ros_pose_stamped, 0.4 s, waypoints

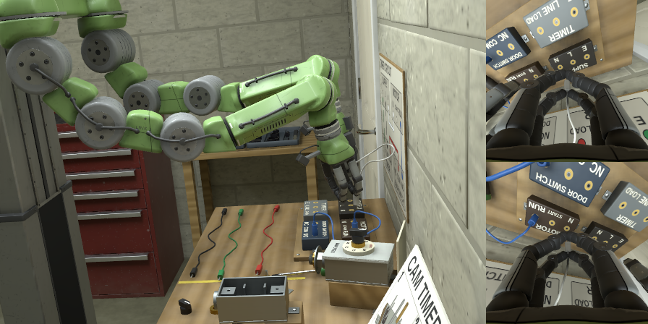R 692 -24 116, 23 11 -97, -42 91 0, 0, tips 18 -5 147, 18 5 147, -18 10 148, -18 -7 147. L 691 82 138, 18 -7 -98, 42 91 1, 0, tips 18 3 147, 18 -7 147, -18 -7 146, -18 9 147. Base. Camera 649 -1298 544, -15 96 -25, 99 12 -10
right_pose: {position: {x: 0.6922, y: -0.0244, z: 0.1163}, orientation: {x: -0.213, y: 0.969, z: 0.028, w: 0.126}}
right_gripper: {position: 0.0000}
right_thumb: {thumb_x: 0.0184, thumb_y: -0.0051, thumb_z: 0.1468}
right_index: {index_x: 0.0184, index_y: 0.0051, index_z: 0.1470}
right_middle: {middle_x: -0.0184, middle_y: 0.0095, middle_z: 0.1476}
right_ring: {ring_x: -0.0184, ring_y: -0.0066, ring_z: 0.1473}
left_pose: {position: {x: 0.6913, y: 0.0818, z: 0.1378}, orientation: {x: 0.213, y: 0.972, z: -0.017, w: 0.095}}
left_gripper: {position: 0.0000}
left_thumb: {thumb_x: 0.0184, thumb_y: 0.0031, thumb_z: 0.1466}
left_index: {index_x: 0.0184, index_y: -0.0072, index_z: 0.1470}
left_middle: {middle_x: -0.0184, middle_y: -0.0073, middle_z: 0.1464}
left_ring: {ring_x: -0.0184, ring_y: 0.0089, ring_z: 0.1466}
base: {forward: 0.0000, left: 0.0000, turn_left: 0.000}

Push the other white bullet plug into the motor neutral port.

right_pose: {position: {x: 0.6827, y: -0.0308, z: 0.0909}, orientation: {x: -0.213, y: 0.968, z: 0.027, w: 0.131}}
right_thumb: {thumb_x: 0.0184, thumb_y: 0.0097, thumb_z: 0.1388}
right_index: {index_x: 0.0184, index_y: -0.0170, index_z: 0.1350}
right_middle: {middle_x: -0.0184, middle_y: -0.0139, middle_z: 0.1358}
right_ring: {ring_x: -0.0184, ring_y: 0.0161, ring_z: 0.1355}
left_pose: {position: {x: 0.6908, y: 0.0816, z: 0.1381}, orientation: {x: 0.214, y: 0.972, z: -0.017, w: 0.095}}
left_gripper: {position: 0.0003}
left_thumb: {thumb_x: 0.0184, thumb_y: -0.0110, thumb_z: 0.1393}
left_index: {index_x: 0.0184, index_y: 0.0139, index_z: 0.1359}
left_middle: {middle_x: -0.0184, middle_y: 0.0122, middle_z: 0.1361}
left_ring: {ring_x: -0.0184, ring_y: -0.0111, ring_z: 0.1364}
base: {forward: 0.0001, left: 0.0000, turn_left: 0.000}
